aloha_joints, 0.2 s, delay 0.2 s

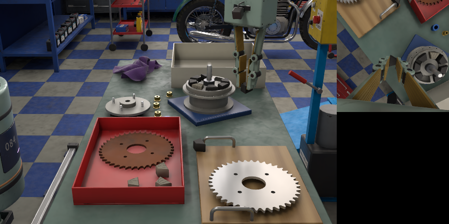R joints -8 39 100 -1 41 -40, 812 104 142, 1 -1 -100, -75 67 -1, 22. Torso joints 158. Camera 635 -1069 561, -4 91 -41, 100 4 -1
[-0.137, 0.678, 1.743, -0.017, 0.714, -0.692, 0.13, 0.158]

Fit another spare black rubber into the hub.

[-0.232, 0.635, 1.779, -0.006, 0.724, -1.394, 0.08, 0.158]
